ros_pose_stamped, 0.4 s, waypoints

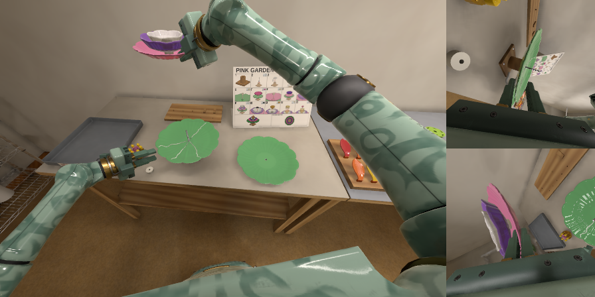R 667 26 390, 67 54 -51, -41 -30 -86, 4. L 524 196 107, 51 -80 -31, 17 -25 95, 24. Base. Camera 134 -12 551, 65 -11 -76, -16 -99 0
right_pose: {position: {x: 0.6673, y: 0.0261, z: 0.3898}, orientation: {x: -0.780, y: 0.383, z: -0.208, w: 0.450}}
right_gripper: {position: 0.0042}
left_pose: {position: {x: 0.5236, y: 0.1960, z: 0.1073}, orientation: {x: 0.776, y: 0.229, z: 0.161, w: 0.566}}
left_gripper: {position: 0.0243}
base: {forward: 0.0000, left: 0.0000, turn_left: 0.000}

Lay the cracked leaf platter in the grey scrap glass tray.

right_pose: {position: {x: 0.6666, y: 0.0257, z: 0.3925}, orientation: {x: -0.774, y: 0.380, z: -0.213, w: 0.459}}
right_gripper: {position: 0.0000}
left_pose: {position: {x: 0.5509, y: 0.1529, z: 0.0830}, orientation: {x: 0.775, y: 0.229, z: 0.161, w: 0.566}}
base: {forward: 0.0001, left: 0.0001, turn_left: 0.000}
